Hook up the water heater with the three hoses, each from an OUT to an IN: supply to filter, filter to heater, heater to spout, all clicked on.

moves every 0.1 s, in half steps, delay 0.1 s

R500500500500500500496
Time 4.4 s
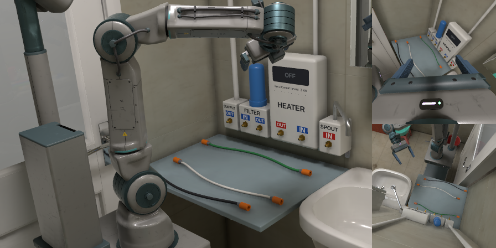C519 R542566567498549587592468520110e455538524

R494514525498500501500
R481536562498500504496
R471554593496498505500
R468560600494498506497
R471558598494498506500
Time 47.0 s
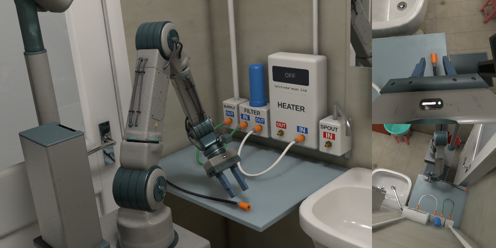C519 R522672581543578454428499431044e474549572

R502506499
hold
hold
hold
R507524496
R511546491
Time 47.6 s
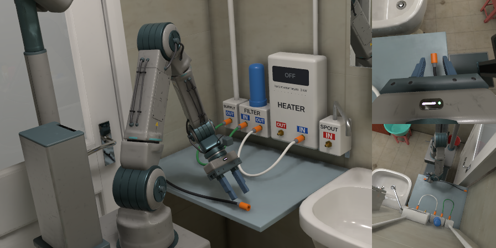C519 R522673581543578455428500431044e475550573

R513550490
R508534493500500500490
R504518495
R502510499
hold
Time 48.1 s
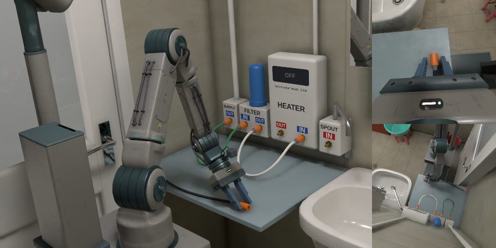C519 R524682579543578454428500431034e478555580

hold
R499502498500500500466
hold
hold
hold
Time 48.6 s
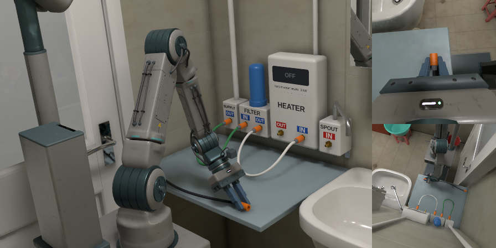C519 R524682579543578454428499431019e478555580

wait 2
R512470505502486499500
R522438510502474499500
R534426515500466500500
R543438519500462500500
R555452526499460498500
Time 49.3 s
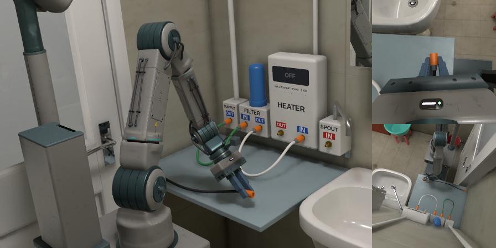C519 R530670582552578465445500417019e474547568

R557460527499458498500
R562466531500458500500
R565472532500458500500
R565476532502460499500
R564480534502460499500
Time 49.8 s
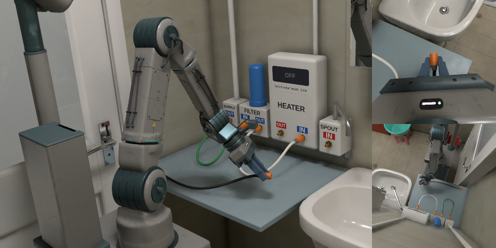C519 R546662590561578486478500402019e474545560

R564484534500458500500
R566486533500458500500
R566488533502460499500
R564490534501460497500
R563492537499458498500
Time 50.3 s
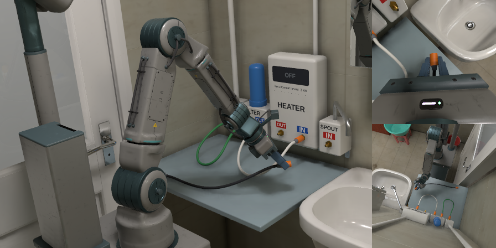C519 R562659599562578509514500401019e480546560

R563494537500458500500
R565494536502460499500
R562496535502460499500
R562496538500460500500
R562498538500460500500
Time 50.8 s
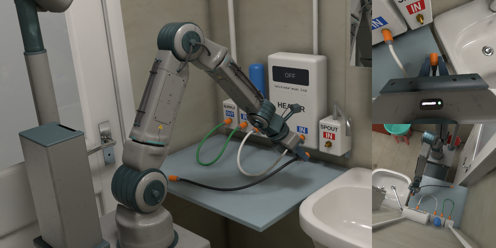C519 R578658608555578530548500412019e491550560

R557500543500460500500
R555500539502464499500
R545498537502478499500
R534498531
R519498521
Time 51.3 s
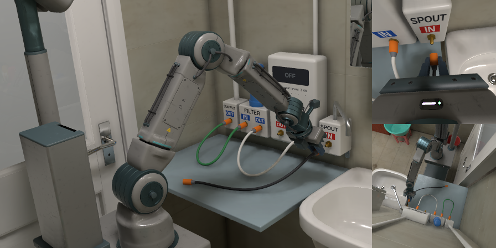C519 R591659618546578543568500426019e502557563

R511500510
R505498501
hold
R501500502
hold
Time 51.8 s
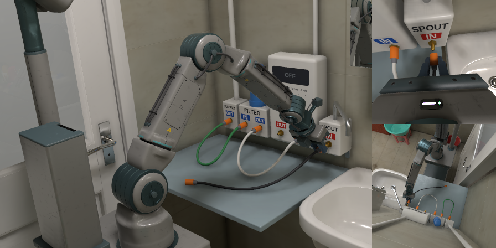C519 R592659619547578542567500426019e502558565

hold
R503498505
R508496509
R514498515
R516500516
R513500511
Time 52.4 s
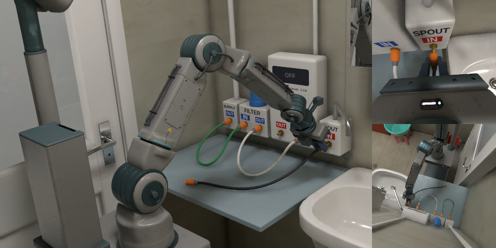C519 R594658621546578542567500426019e502560568

hold
hold
hold
R516500516
R531500528
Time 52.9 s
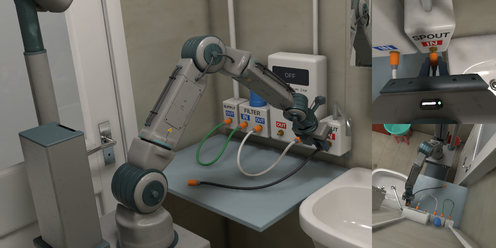C519 R596658622546578542567500426019e503561570

R534500531
R527500526
R512500512
R497500499
R495500496
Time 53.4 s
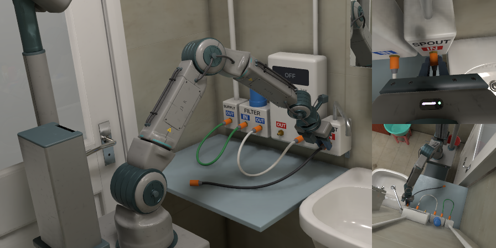C519 R597658624546579542567500426019e503562572

R495500496
hold
hold
R495500499500500500525
hold
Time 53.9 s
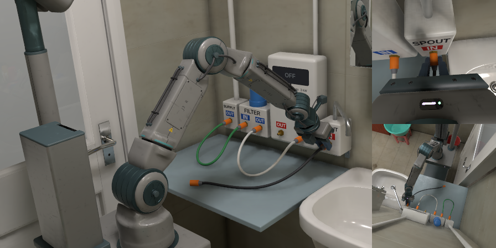C519 R597659624547578542567500426035e503561570

hold
hold
R485488495500496500500
R454466485500490500500
R430458483498480501500
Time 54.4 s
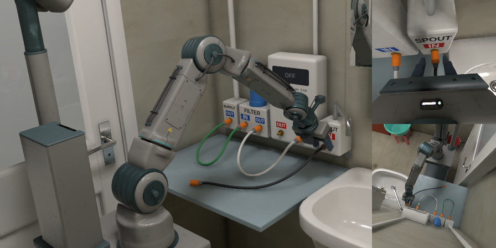C519 R593656622545578544570500428044e500558567

R424468489498470501500
R429484497496462505500
R430490499494460506500
R427494501493458504500
R427498501495460503500
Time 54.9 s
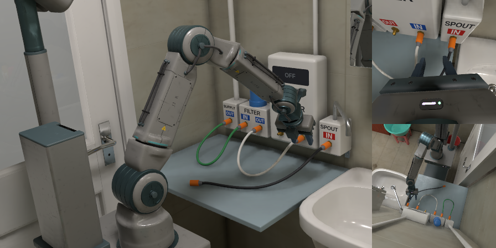C519 R574650621528580552588499453044e494551558

R429498502495460503500
R428500503497460502500
R427500506498460501500
R427502506501460502500
R427504506501458502500
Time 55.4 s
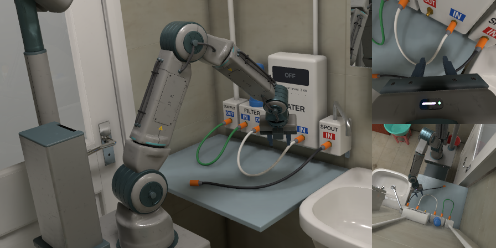C519 R555650621508582557599500487044e490548554

R427506506503458501500
R427508506503460501500
R429506505503460501500
R427508506503460501500
R429508505505460501500
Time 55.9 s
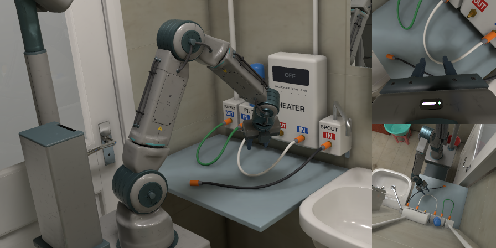C519 R537652622487580558597500523044e489546552

R427510506504460502500
R429512505504460502500
R429514505504460502500
R430516504504460502500
R430516504504460502500
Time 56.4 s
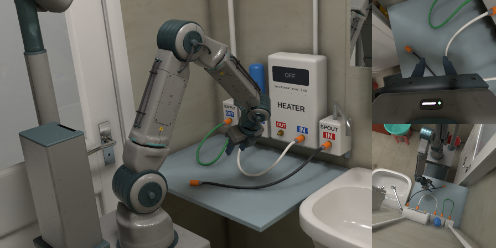C519 R518655623465578552583500555044e489547553

R430518504504460502500
R430518504502460503500
R431520505502460503500
R433524504502460503500
R435528503502460503500
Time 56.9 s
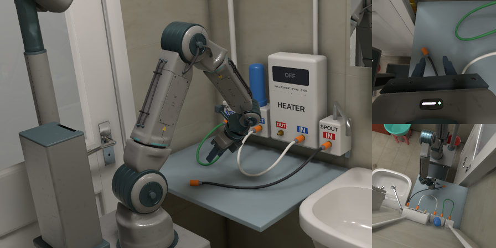C519 R500660624447575539559500581044e492550558

R441534502502460503500
R449542504501464502500
R461546504500474500500
R475542505500486500500
R488532503
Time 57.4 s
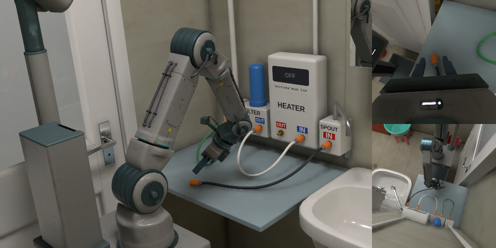C519 R489670625438574524536500593044e497556567

R497520502
R497510499
hold
hold
hold
R495526503500498500500
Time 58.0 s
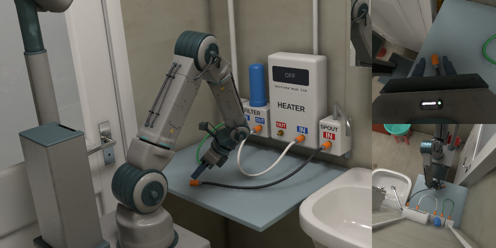C519 R488673625437574524536500593044e498557568

R489552504500494500500
R489554504
R492536502500498500490
R496518500
R496510500
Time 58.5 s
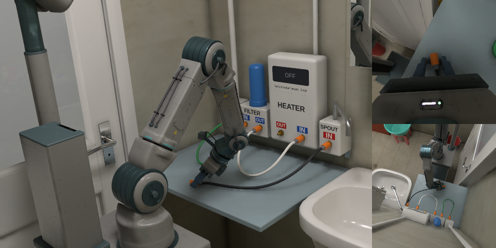C519 R486682626437574522533500594034e503563573

R498506501500500500466
hold
hold
hold
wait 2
R504480507499512498500
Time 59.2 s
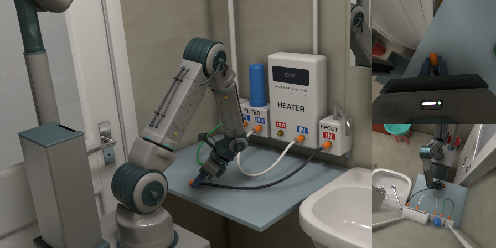C519 R486682626436574522533500594019e503563573

R511454510498526497500
R519444509498534497500
R526452508497538495500
R533462513497538495500
R536464514496538493500
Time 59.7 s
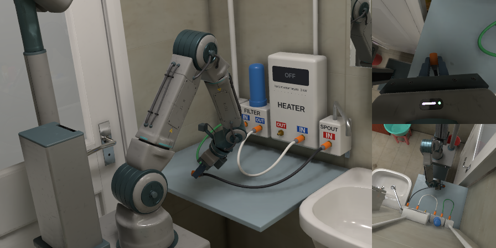C519 R490673628446576535555501583019e495554565

R541468515496540493500
R544472516495540496500
R544476516496540498500
R547478517499540498500
R549480516502540499500
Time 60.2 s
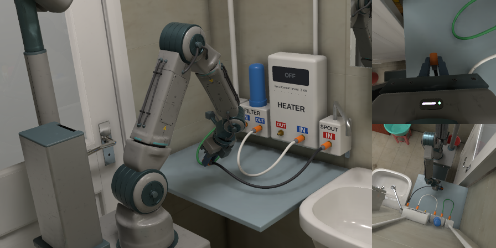C519 R501665632464580548581501559019e489549560

R550482515502540499500
R551486516500538500500
R550486517501538502500
R552488518503540501500
R553488515504540500500
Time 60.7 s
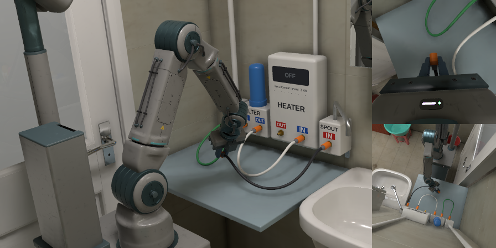C519 R513661637482579558596501528019e487548558

R551490516504540500500
R551490516503540501500
R552492518502540499500
R554494517503540498500
R553496515504540500500
